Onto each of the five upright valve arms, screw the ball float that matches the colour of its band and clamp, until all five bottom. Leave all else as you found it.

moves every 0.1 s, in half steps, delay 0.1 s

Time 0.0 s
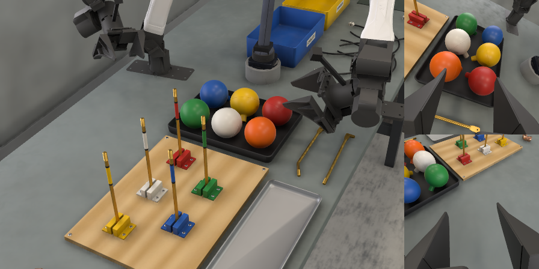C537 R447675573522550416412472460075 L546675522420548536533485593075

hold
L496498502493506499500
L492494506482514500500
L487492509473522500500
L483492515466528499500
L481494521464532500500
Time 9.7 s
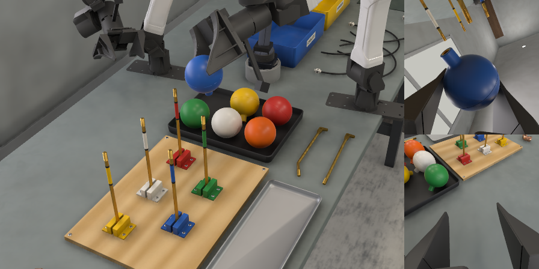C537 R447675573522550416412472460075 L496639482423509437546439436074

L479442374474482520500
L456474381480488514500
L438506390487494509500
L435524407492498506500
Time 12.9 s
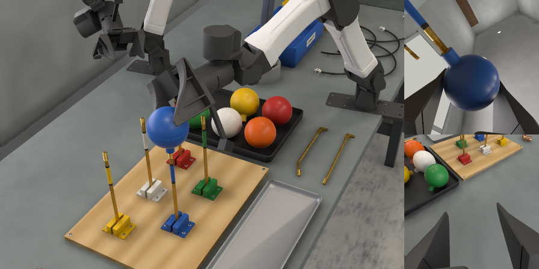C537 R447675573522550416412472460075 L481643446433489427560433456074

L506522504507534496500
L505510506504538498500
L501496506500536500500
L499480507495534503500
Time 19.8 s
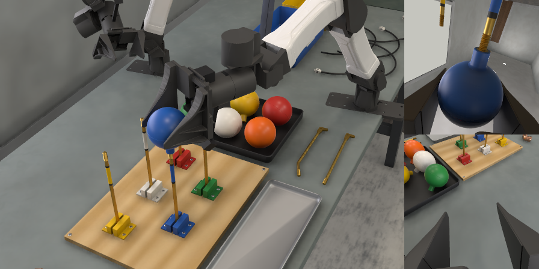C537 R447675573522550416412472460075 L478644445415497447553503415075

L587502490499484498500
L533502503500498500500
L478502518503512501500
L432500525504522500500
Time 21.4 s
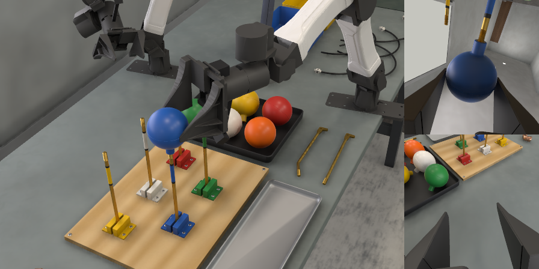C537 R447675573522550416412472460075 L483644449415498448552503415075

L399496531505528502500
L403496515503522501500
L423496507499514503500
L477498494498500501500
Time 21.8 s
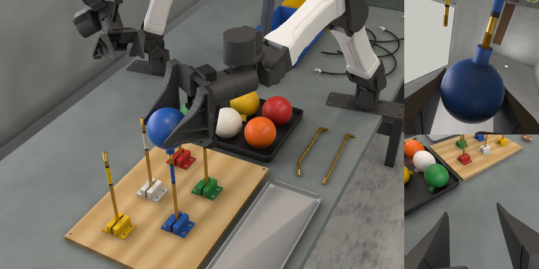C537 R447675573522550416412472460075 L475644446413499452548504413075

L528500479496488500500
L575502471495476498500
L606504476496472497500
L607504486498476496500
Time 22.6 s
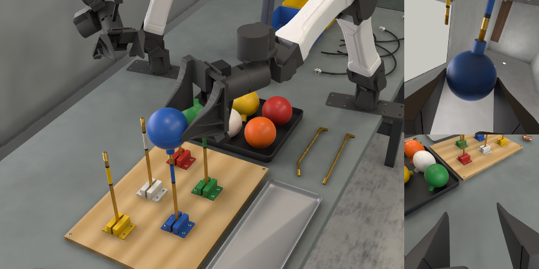C537 R447675573522550416412472460075 L484644450415497448552503415075

L400502532504528500500
L406500523
L429500523503518501500
L449500532
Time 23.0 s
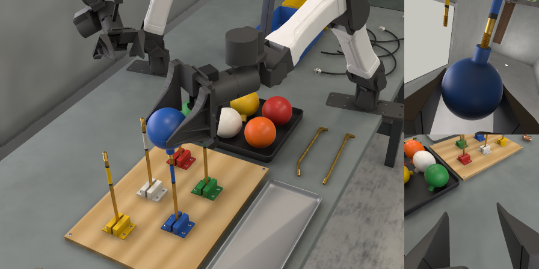C537 R447675573522550416412472460075 L476644447413498451549504413075

L458502537
hold
L463502539501514502500
hold
L463502539
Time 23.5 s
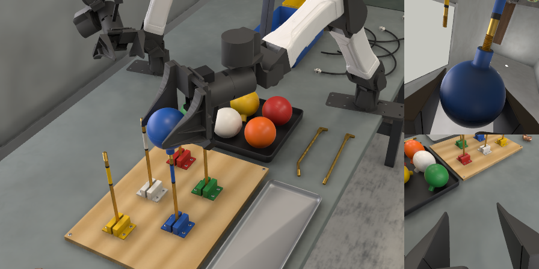C537 R447675573522550417413472460075 L475644447413498451549504413075

L468502534501514502500
L490500507500502500500
L519498479497490499500
L560498468495478498500
L595498470495472498500
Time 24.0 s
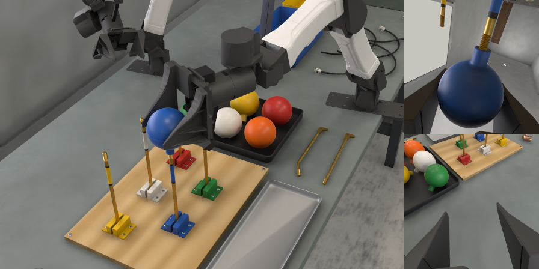C537 R447675573522550416412472460075 L476644445414498448552503414075

L598500486496476497500
L579500496499484498500
L527500509502500499500
L474500524502516499500
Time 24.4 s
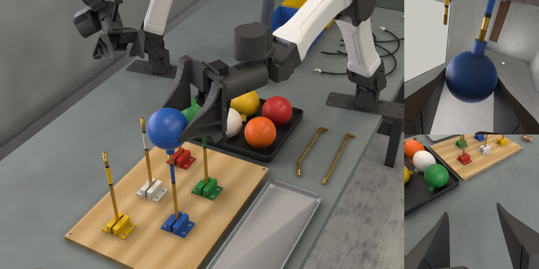C537 R447675573522550417413472460075 L484644449416498446554503416075

L430500531504524500500
L397500532505530502500
L400500519504524503500
L421502513501516502500
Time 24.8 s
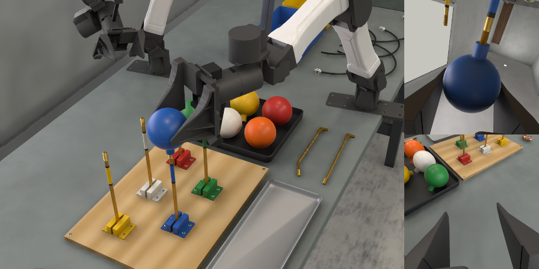C537 R447675573522550416412472460075 L477644448413499451549504413075

L472502498498502501500
L525502483497488499500
L573504477496478497500
L607506477496474497500
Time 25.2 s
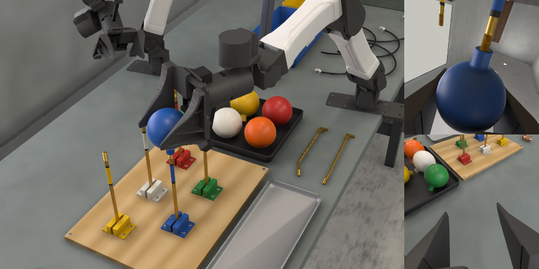C537 R447675573522550417412472460075 L476643444415497448552503415075

L603502491
L581500497499486498500
L528500511501500497500
L474498524502516499500
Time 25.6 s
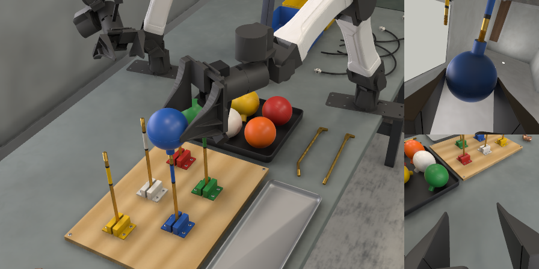C537 R447675573522550417413472460075 L484644449415498447553503415075

L427498532504524500500
L394498533505530502500
L395498519504524503500
L419498512501516502500
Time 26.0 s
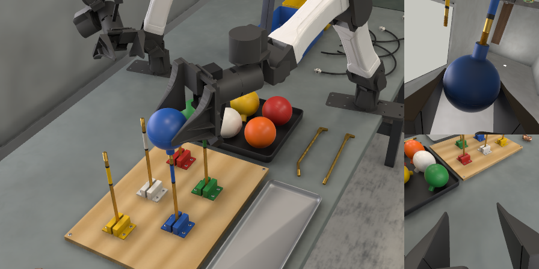C537 R447675573522550416412472460075 L478644448413499450550504413075

L472500498498502501500
L523502484496490500500
L571502476495478498500
L605504478496474497500
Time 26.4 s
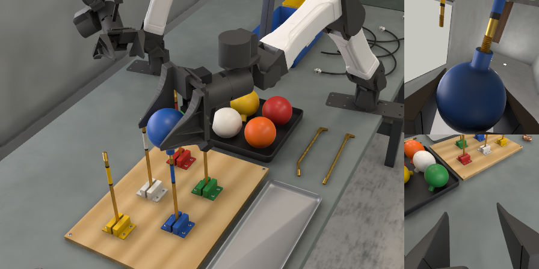C537 R447675573522550417412472460075 L476644444415497448552503415075

L601500492
L580500498499486498500
L528500511500500500500
L474498524502516499500
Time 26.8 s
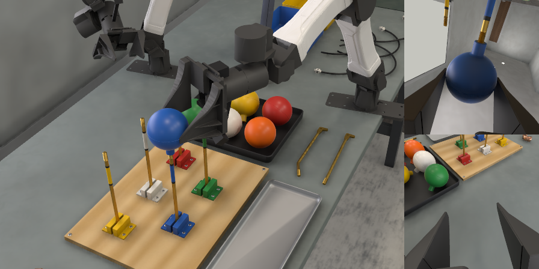C537 R447675573522550417413472460075 L484645449416498446554503416075

L427496532504524500500
L393496532505530502500
L395496519502524504500
L419496512499516503500
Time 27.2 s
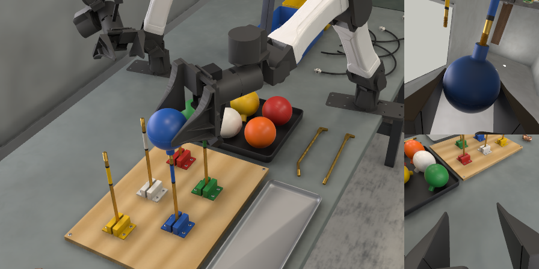C537 R447675573522550416412472460075 L477644448413499450550504413075

L472498498498504501500
L523500484497490499500
L571502476495478498500
L605502474496472497500
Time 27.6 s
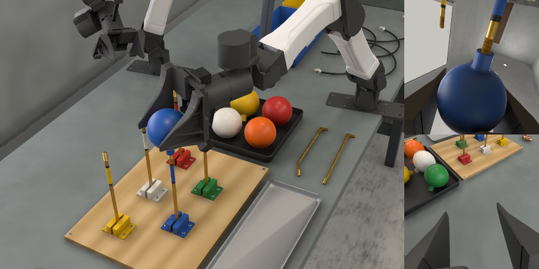C537 R447675573522550417412472460075 L475644444415498448552503415075

L601500492496478497500
L580500498499486498500
L529500512500502500500
L472500525502516499500
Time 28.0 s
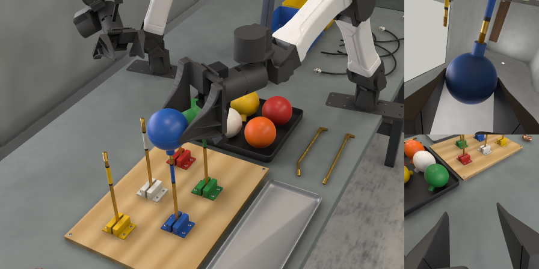C537 R447675573522550417413472460075 L484645449416498446554503416075

L428500534504524500500
L395500535505528502500
L397500523
L420500514501518502500
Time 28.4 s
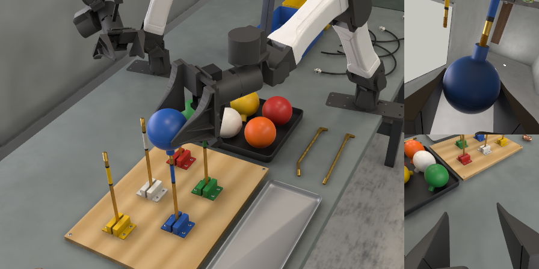C537 R447675573522550416412472460075 L477645448413499450550504414075

L470500502498504501500
L522500487497490499500
L568500479496480497500
L602502480496474497500
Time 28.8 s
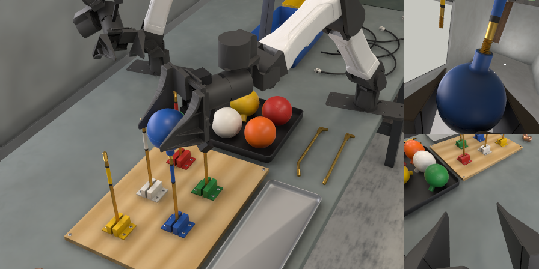C537 R447675573522550417412472460075 L476644444415498448552503415075

L598500495
L577498502499486498500
L526498512500502500500
L474498524502518499500
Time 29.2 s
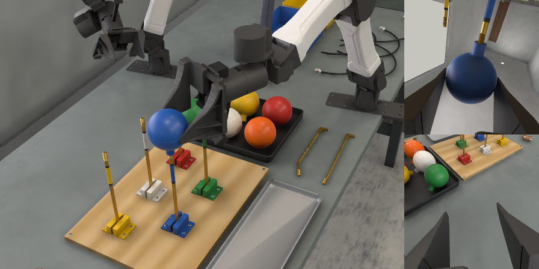C537 R447675573522550417413472460075 L484645449416498446554503416075

L429496532503526501500
L395496531504530503500
L395498517502524504500
L419498512501516502500
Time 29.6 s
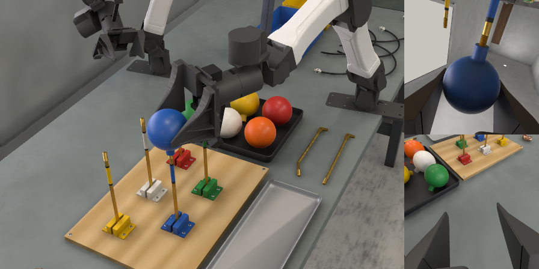C537 R447675573522550416412472460075 L477645448413499450550504413075

L473498500500502500500
L527498487497490499500
L574500478495478498500
L610500478495474498500
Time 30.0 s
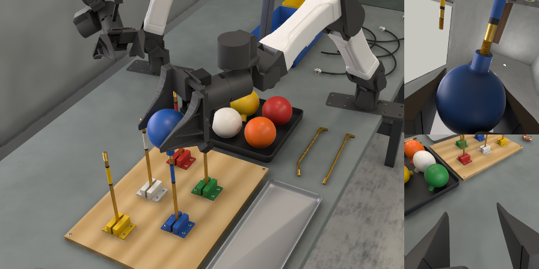C537 R447675573522550417412472460075 L476645444415498448552503415075

L604498493
L579498496499486498500
L525496510500502500500
L472496525503516501500
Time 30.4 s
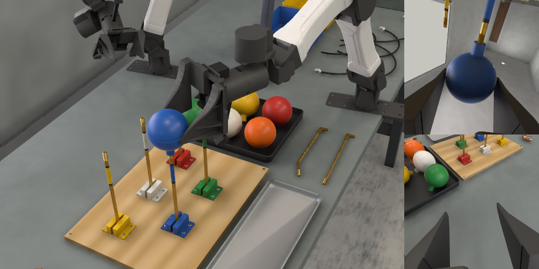C537 R447675573522550417413472460075 L484645449416498446554503416075

L429494532503524501500
L396492534504528503500
L406492527
L429494529501520502500
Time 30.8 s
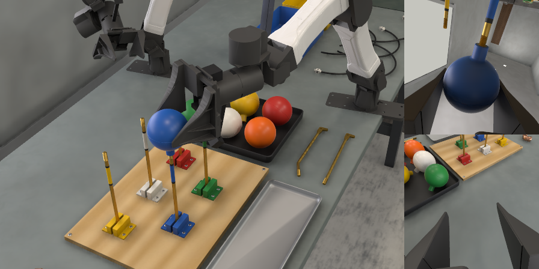C537 R447675573522550416412472460075 L478645448413499450550504413075

L448494535501518502500
hold
hold
hold
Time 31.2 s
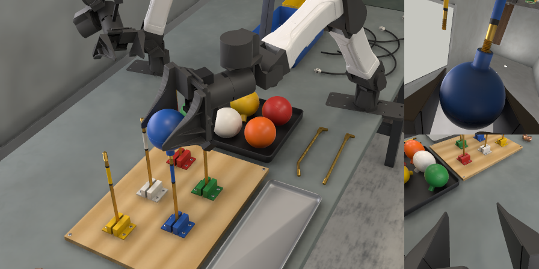C537 R447675573522550416412472460075 L475645446413499451549504413075

L491496509498504501500
L523498479496490500500
L564500468496478500500
L598502468496472500500
L600504485
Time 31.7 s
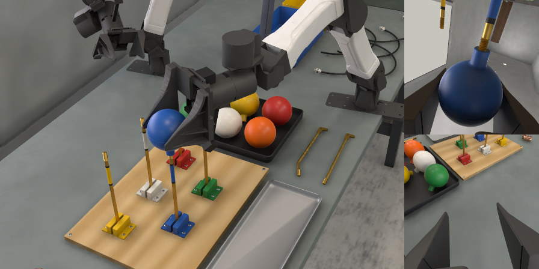C537 R447675573522550416412472460075 L478645445415497447553503415075

L580504494499484498500
L530502507502500499500
L477500521504516498500
L431498528504524500500
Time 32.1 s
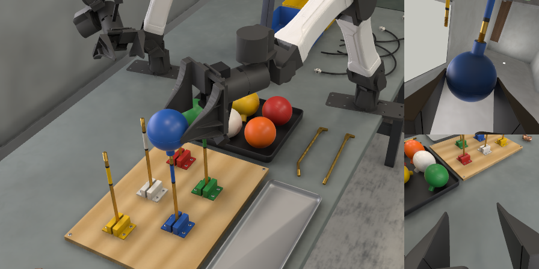C537 R447675573522550416412472460075 L484645450415497448552503415075

L398496529505528502500
L400496515504522503500
L420498506501514502500
L472498494498500501500
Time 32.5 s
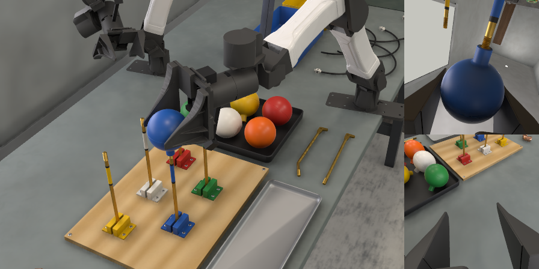C537 R447675573522550416412472460075 L475645446413499452548504413075

L524498481497488499500
L574500474495478498500
L607502477496472497500
L603502491
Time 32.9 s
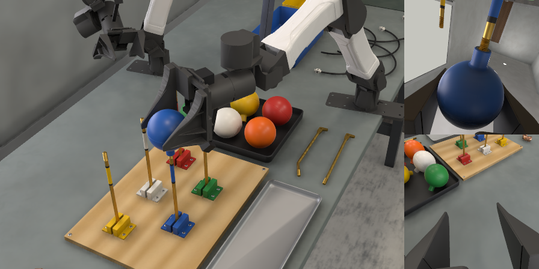C537 R447675573522550417412472460075 L478644445415497447553503415075

L581502497499484498500
L528502511500500500500
L474500524502516499500
L429498533504524500500
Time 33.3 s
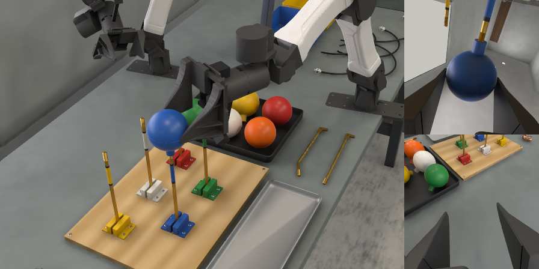C537 R447675573522550416412472460075 L484645450415498447553503415075

L397498536504530500500
L397498523502524504500
L417500513501516502500
L470500497498504501500
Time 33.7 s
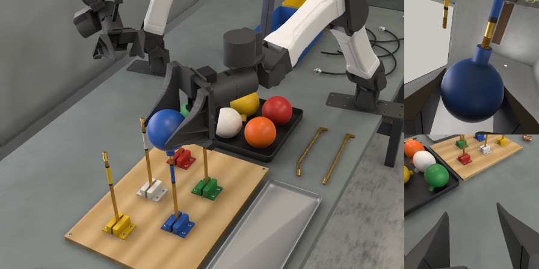C537 R447675573522550416412472460075 L475645447413498451549504413075

L522502482497490499500
L571504476497478499500
L607506477496472497500
L604502493
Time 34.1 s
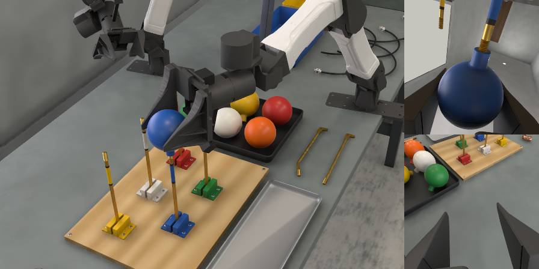C537 R447675573522550417412472460075 L478645445415497447553503415075

L580502498499486498500
L526500507502502499500
L474500520503516501500
L431498528504524500500
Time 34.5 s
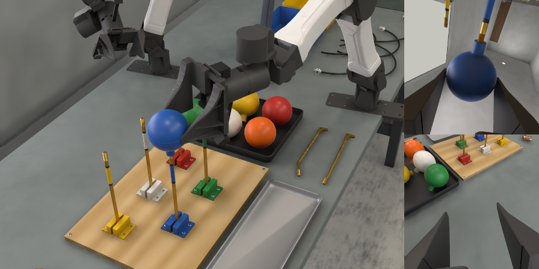C537 R447675573522550416412472460075 L484645450415498448552503415075

L398498529505528502500
L400500515
L420502505501516502500
L471502492498502501500
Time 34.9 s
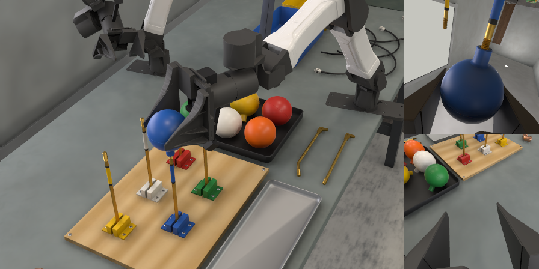C537 R447675573522550416412472460075 L475645446413498451549504413075

L524504481497488499500
L573508477496476497500
L606512480496472497500
L605508494
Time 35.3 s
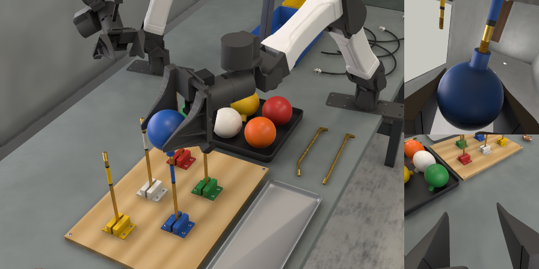C537 R447675573522550417412472460075 L478645445415497447553503415075

L580506500500486496500
L528504511503500496500
L472504525504516498500
L429502532504524500500
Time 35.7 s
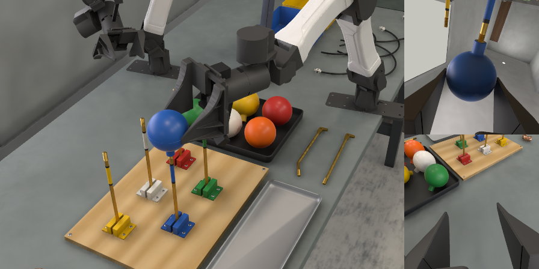C537 R447675573522550416412472460075 L484645450415497447553503415075

L395500532504530500500
L398500520503524501500
L419500512501516502500
L472500498500504500500
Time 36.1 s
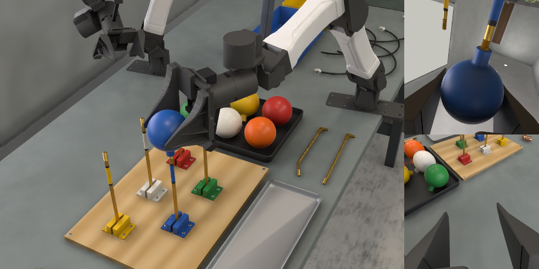C537 R447675573522550416412472460075 L475645446413498451549504413075

L523498484497490499500
L572500475496478497500
L607500477496472497500
L603498491
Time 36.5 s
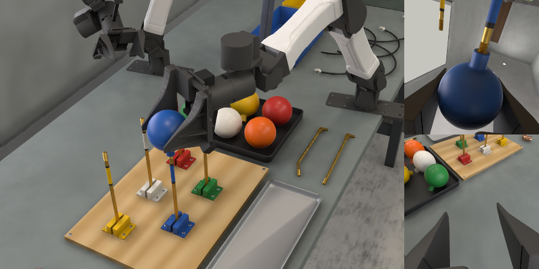C537 R447675573522550417412472460075 L478645445415498447553503415075

L580498495499486498500
L527498509500502500500
L474496524503516501500
L430494531504524503500
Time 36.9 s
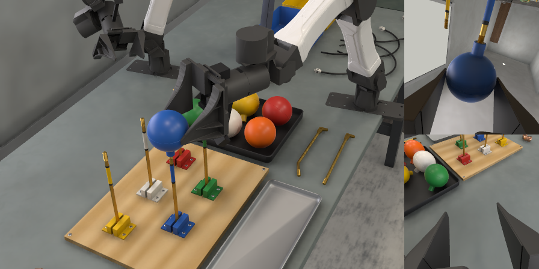C537 R447675573522550416412472460075 L484646450415498448552503415075

L398492533504528503500
L400494519502524504500
L420494511499516503500
L471496497498502501500
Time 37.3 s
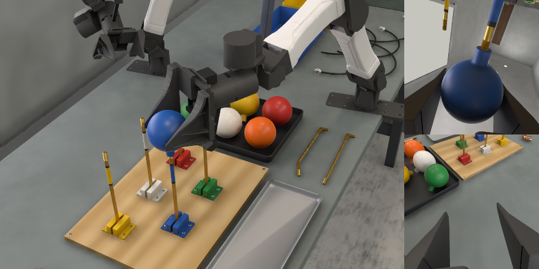C537 R447675573522550416412472460075 L475645447413499451549504413075

L523500484496490500500
L571500476495478498500
L603500477495474498500
L600500490
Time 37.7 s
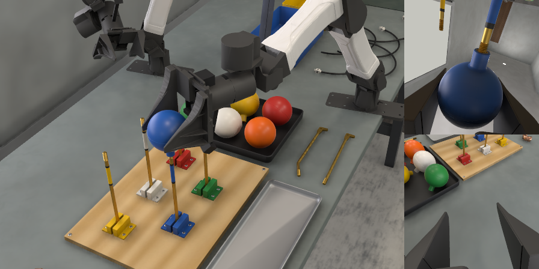C537 R447675573522550417412472460075 L478645445415497447553503415075

L579500496499486498500
L527498509502500499500
L473498522503516501500
L429496529504524500500
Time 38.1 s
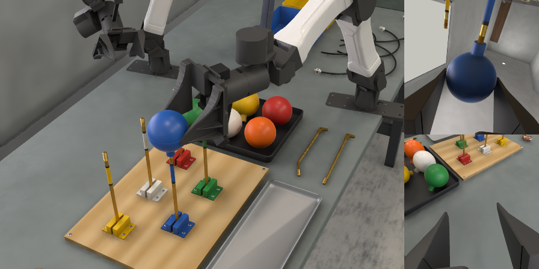C537 R447675573522550416412472460075 L483646450415498447553503415075

L399496531505530502500
L409496524504524503500
L430498526501518502500
L452498533
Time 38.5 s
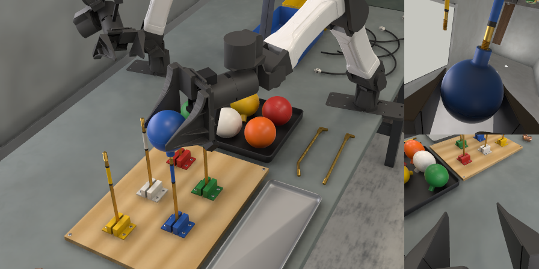C537 R447675573522550416412472460075 L476645447413499451549504413075

hold
L462498539
hold
L466498535499512503500
L490498507498502501500
L520500481496488500500
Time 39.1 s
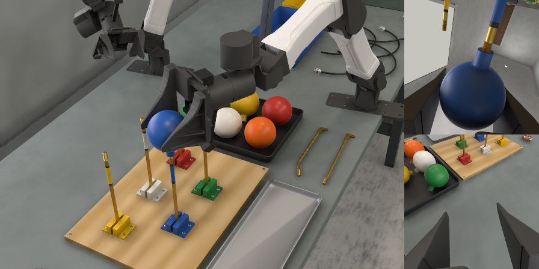C537 R447675573522550416412472460075 L475645446413499451549504413075

L563498469494478501500
L599498470495472498500
L599498488
L580500495499484498500
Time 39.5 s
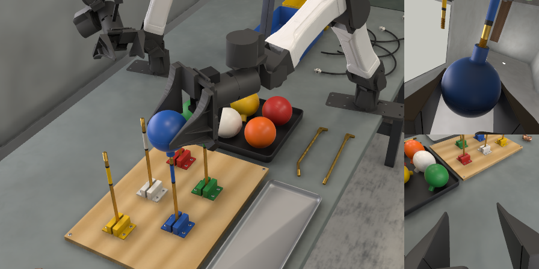C537 R447675573522550417412472460075 L481645447416497446553503416075

L529498508500500500500
L475498522503516501500
L429496529503524501500
L395496531504528503500
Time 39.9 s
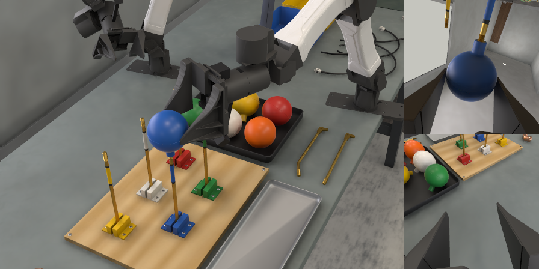C537 R447675573522550416412472460075 L483646450414499449551504414075

L397496518
L420498509501516502500
L474498497500502500500
L528498484497488499500
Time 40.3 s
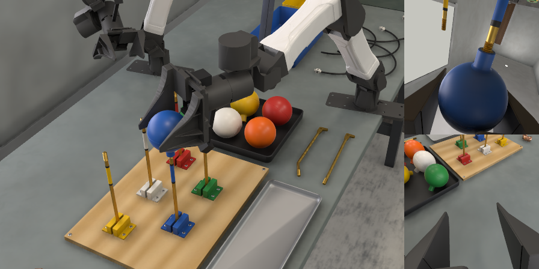C537 R447675573522550416412472460075 L474645445413498451549504413075

L575500476495478498500
L609500476495472498500
L605500490498478496500
L584500498499486498500
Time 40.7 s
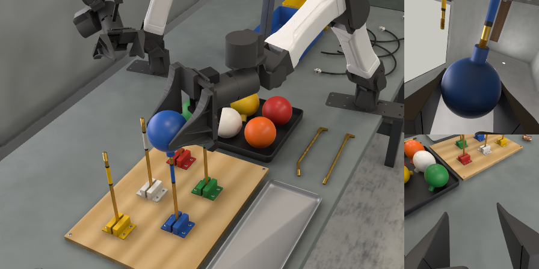C537 R447675573522550417413472460075 L480645447416497446554503416075

L533498512502500499500
L482498527504516498500
L435496535504524500500
L402496536505528502500
